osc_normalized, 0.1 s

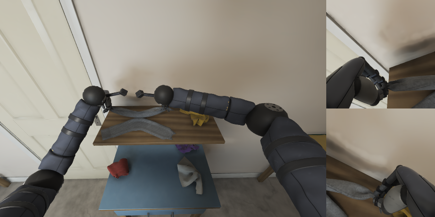R 676 -14 1238, 26 -4 -96, 95 -16 27, 0, tips 15 30 124, 21 44 123, 4 46 125, -12 47 122, -28 49 109. L 671 284 1238, 26 9 -96, -90 -34 -28, 1, tips 15 -30 124, 21 -46 124, 4 -46 125, -13 -47 122, -27 -49 109. Base. Head 0 38. Camera 138 0 1639, 79 0 -62, 0 -100 0

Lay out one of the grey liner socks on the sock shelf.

[-0.031, 0.003, -0.005, -0.014, -0.009, -0.001, 1.00, 0.000, 0.000, 0.000, 0.000, 0.000, 0.000, 0.000, 0.000, 0.000, 0.000, 0.000, 0.000, 0.000, 0.000, 0.000, -0.037, -0.004, -0.005, 0.000, 0.000, 0.000, 1.00, 0.000, 0.000, 0.000, 0.000, 0.000, 0.000, 0.000, 0.000, 0.000, 0.000, 0.000, 0.000, 0.000, 0.000, 0.000, 0.000, 0.000, 0.000, 0.000, 0.000]
